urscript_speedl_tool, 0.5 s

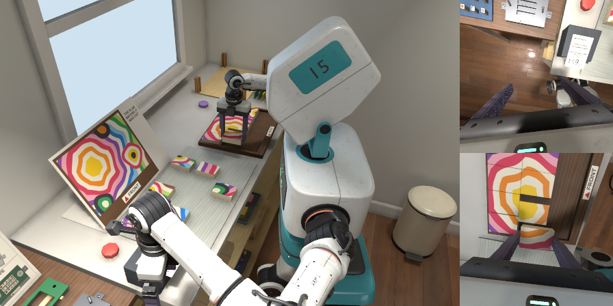R 21 876 1260, 0 100 0, 95 0 -33, 81. L -142 752 467, 0 100 0, 7 0 100, 128. Base. Camera 1805, 0 61 79, 100 -1 0

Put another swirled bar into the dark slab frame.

speedl(in_tool([0.001, -0.002, 0.031, 0.00, 0.00, 0.00]), a=5) # right
rq_move(113) # right
speedl(in_tool([0.000, 0.000, 0.000, 0.00, 0.00, 0.00]), a=5) # left
rq_move(0) # left
set_base([0.000, 0.000, 0.000])
